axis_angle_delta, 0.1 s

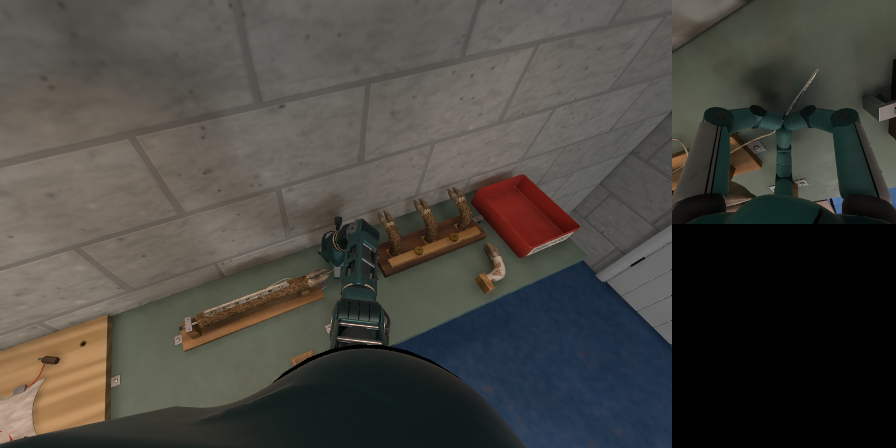R 535 151 11, 0 0 -100, -25 -97 0, 2, tips 0 -11 136, 8 4 136, -7 4 136. Base. Head 17 54. Camera 100 21 860, 56 17 -81, 30 -96 0

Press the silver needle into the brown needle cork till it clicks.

position: 0.0 0.1 -0.1; rotation: 0.02 0.89 -0.45 0.1; gripper: 0.0; thumb: 0.0 0.3 -0.1; index: -0.4 -0.2 -0.3; middle: 0.4 -0.2 -0.3
base: 0.0 0.0 0.0
